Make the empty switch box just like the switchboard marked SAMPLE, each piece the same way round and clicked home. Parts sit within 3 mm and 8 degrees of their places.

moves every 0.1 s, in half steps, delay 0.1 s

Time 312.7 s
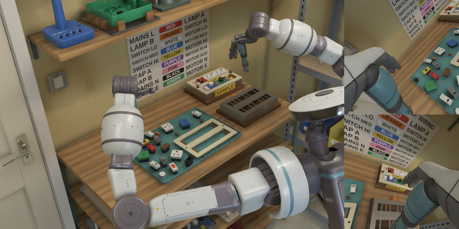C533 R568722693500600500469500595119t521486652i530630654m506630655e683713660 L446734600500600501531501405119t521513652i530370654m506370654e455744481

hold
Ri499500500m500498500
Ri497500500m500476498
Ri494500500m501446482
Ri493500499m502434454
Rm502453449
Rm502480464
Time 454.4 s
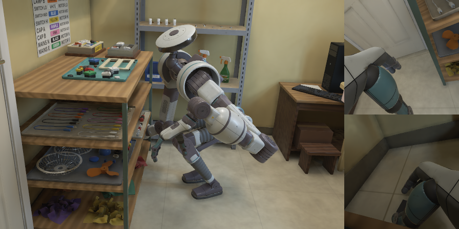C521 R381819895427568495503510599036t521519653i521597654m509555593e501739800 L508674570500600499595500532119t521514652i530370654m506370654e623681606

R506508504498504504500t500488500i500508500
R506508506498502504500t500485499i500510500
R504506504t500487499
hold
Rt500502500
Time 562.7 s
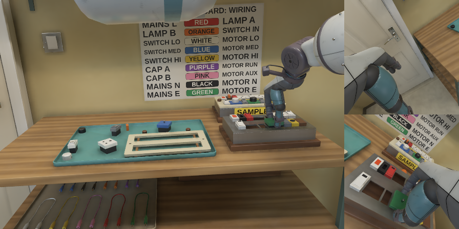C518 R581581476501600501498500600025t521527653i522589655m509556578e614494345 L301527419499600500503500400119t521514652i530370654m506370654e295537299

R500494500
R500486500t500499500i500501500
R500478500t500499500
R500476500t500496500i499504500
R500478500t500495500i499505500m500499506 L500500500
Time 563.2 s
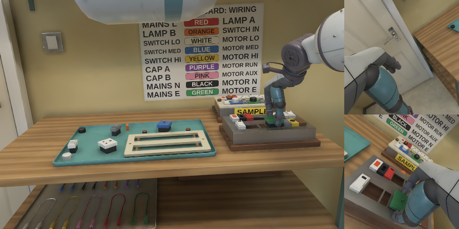C518 R581577476501600501498499600028t521525653i522591655m509556578e614493344 L301527419499600500503500400119t521514652i530370654m506370654e295537299

R500486500t500497500i500503500m500499507
Rm500500507
Rm500500507
Rm500500506
Rt500503500i500497500m500499506
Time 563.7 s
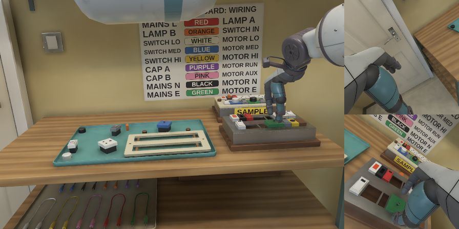C518 R581575476501600500498500600033t521521653i522595655m509555588e615492344 L301527419499600500503500400119t521514652i530370654m506370654e295537300

R502498502t500506500i500494500
R502496502t500509500i501491500
R502496502t500511500i501490500
Rt500511500i501489500
Rt500510500i501489500
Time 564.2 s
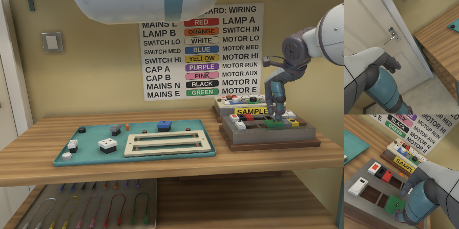C518 R581574477501600500498500600014t521534653i523582655m509554593e615492344 L301527419499600500503500400119t521514652i530370654m506370654e295537300

R500502500t500509500i501494500
Rt500503500i501495500
Rt500501500i500499500
Rt501503499i501494499m500500499
R500502500t500501500i500499500m499500500
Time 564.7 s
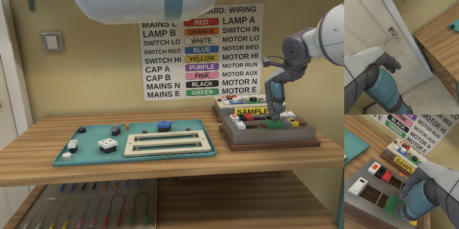C518 R581575477501600500498500600004t521540653i524575655m509554593e615492344 L301527419499600500503500400119t521514652i530370654m506370654e295537300

Rt500503499i500497499m500500499
Rt500509498i501492498m500500497
Rt500501500i500501500m500500501
R500504500t500498501
R500514500m500500502
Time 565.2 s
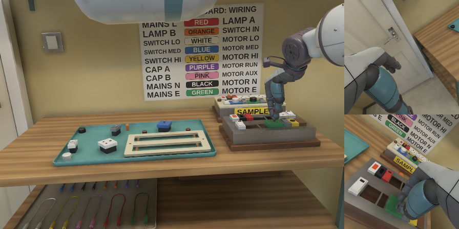C518 R581575477501600500498500600000t522545653i524571654m508554593e615492344 L301527419499600500503500400119t521514652i530370654m506370654e295537300

R500526500
R500528500
R500524500
hold
R500520500i500502501
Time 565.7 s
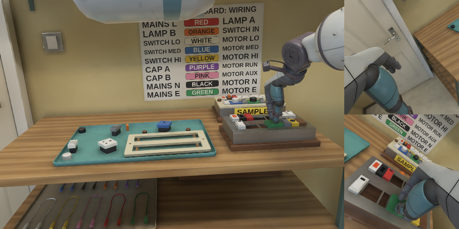C518 R581578477501600501498499600000t521543653i524573654m508554593e614494345 L301528418500600501503501400119t521514652i530370654m506370654e295537299

R500504500
R500486500
R500484500i499502501
Ri499501500
Ri500499500
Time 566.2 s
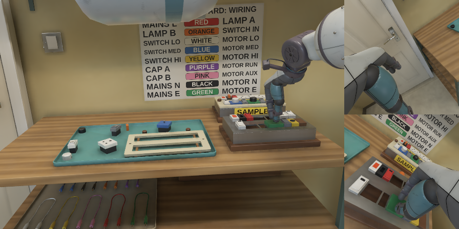C518 R581576477501600500498500600001t521543653i524575656m508554593e615493344 L301527419499600500503500400119t521514652i530370654m506370654e295537300

R500498500
R498498502500498500500t500499500i500500499
R487486504500492500500t500495500i500504499
R473474506502482502500t500492500i499508500
R450474511501470504500t500490500i499511500
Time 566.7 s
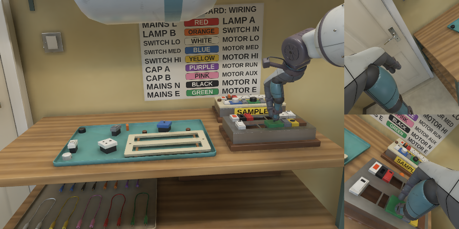C518 R580574477501600501494499600005t521540653i524576654m508554593e614492345 L301527419499600500503500400119t521514652i530370654m506370654e295537300

R429484514501458506500t500489500i498511500
R410492519503448509500t500489500i498511500
R403494524505442509500t500489500i498511500
R399496523507440509500t500491500i499509500e474532553
R397496523507440509500e469536558
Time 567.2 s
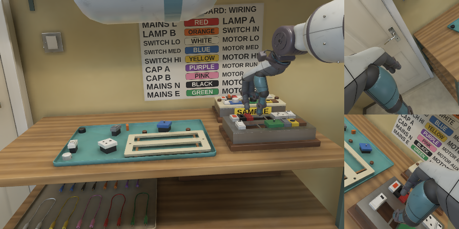C518 R557570482494600503449494586032t521522653i521595655m508554593e610498354 L301527419499600500503500400119t521514652i530370654m506370654e295537300

R396498521507440509500e462542563
R396500521509440509500e456548564
R397498523509440509500
R399500523509440507500
R397502523511440508500
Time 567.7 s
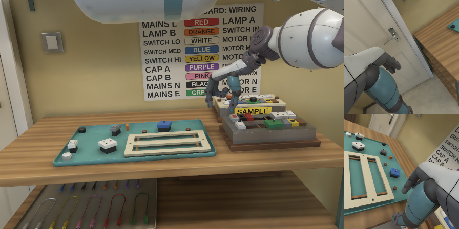C518 R533569487486599505416485552035t521520653i521597655m508554593e599510371 L301527419499600500503500400119t521514652i530370654m506370654e295537300

R398502521513440506500
R398502521513442506500e425530582
R397502523514442504500
R399502523516442504500
R397502523516442504500
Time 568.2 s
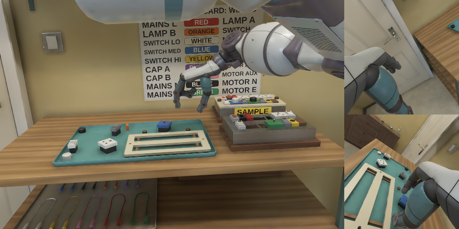C518 R507569493477597508403477501035t521520653i521597655m508554593e579518391 L301527419499600500503500400119t521514652i530370654m506370654e295537300

R398504521517442505500e403508580
R397502523518442503500e399498578
R400504521520444501500e394494575
R398506521520444501500e388490570
R398506521522444501500e385482566
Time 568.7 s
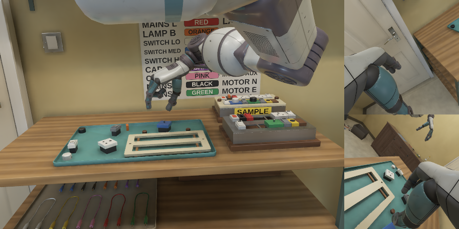C518 R480570499469594510416478450035t521520653i521597655m508554593e553519410 L301527419499600500503500400119t521514652i530370654m506370654e295537300

R398510521522444501500e379480563
R397510523524444502500e374474556
R399514523524446502500e371470549
R408518520524452500500
R421524516522458499500
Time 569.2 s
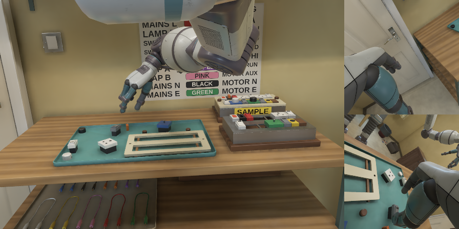C518 R454573505460591511452489413035t521520653i521597655m508554593e521513424 L301527419499600500503500400119t521514652i530370654m506370654e295537300

R444534512516470498500
R462540508512480498500
R483540506
R493530503
R502518500500500498500
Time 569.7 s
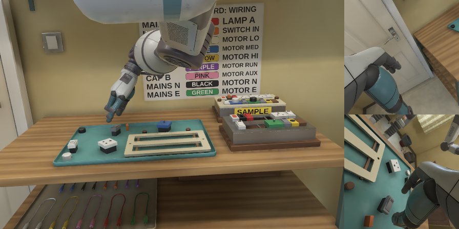C518 R443581507458590512471500404035t521520653i521597655m508554593e505512426 L301528419499600500503500400119t521514652i530370654m506370654e295537300

hold
R500500500
hold
R500502500
R500514502
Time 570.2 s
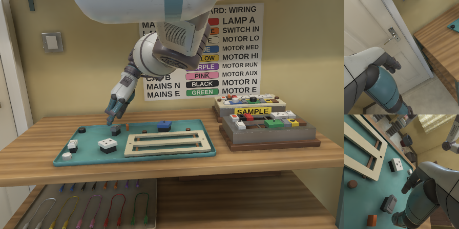C518 R443583507458590512471500404035t521520653i521597655m508554593e504512426 L301527419499600500503500400119t521514652i530370654m506370654e295537299

R500526502
R500534502502502500500
R500534500
R500526500
R500516502
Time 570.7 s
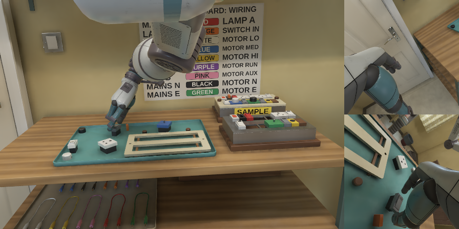C518 R443590508458590513470500405035t521520653i521597655m508554593e500514426 L301528419499600500503500400119t521514652i530370654m506370654e295537300

hold
R500504500
hold
hold
hold
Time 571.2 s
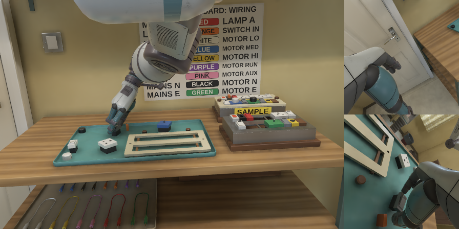C518 R443591508458590514470501405035t521520653i521597655m508554593e499514425 L301527419499600500503500400119t521514652i530370654m506370654e295537300

hold
Rt500506500i500496500
Rt500507500i501493500
Ri500495500
Rt500504500i500494500
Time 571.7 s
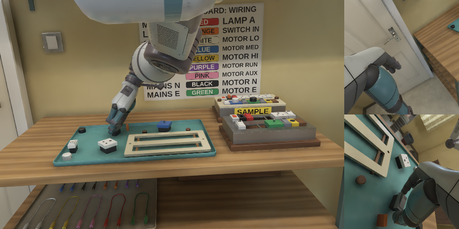C518 R443591508458590514470501405026t521526653i522592655m508554593e499514425 L301527419499600500503500400119t521514652i530370654m506370654e295537300

Rt500504500i500495500
Rt500502499i500497499
Rt501508498i501492498m500500497
Rt501514497i502486497m500499496
Rt501516497i502485497m500500496
Ri502484497m500500496
